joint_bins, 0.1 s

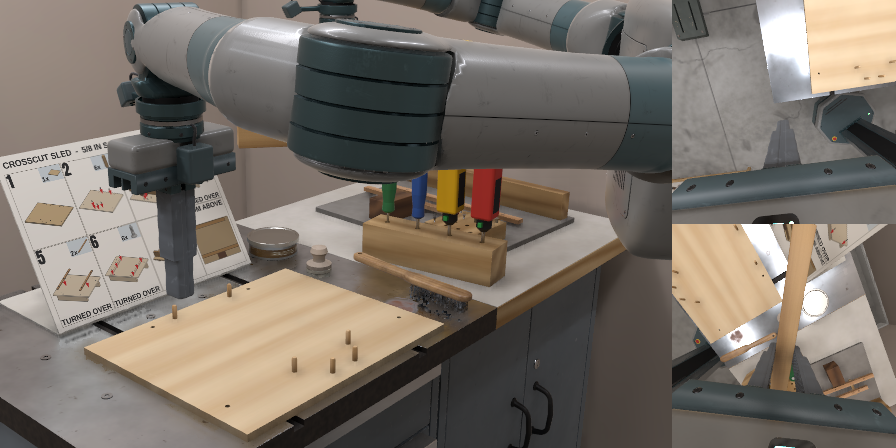R joints 98 65 -85 103 -84 101 19, 560 -435 293, 0 0 -100, 34 -94 0, 29. L joints 102 47 -97 101 -82 90 21, 614 283 258, 0 0 -100, -53 -85 0, 0. Torso joints 810. Base. Camera 314 1114 624, 15 -93 -32, -99 -16 1

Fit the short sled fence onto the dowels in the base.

130 116 125 123 129 126 123 1 129 128 128 128 129 129 128 0 125 128 128 128
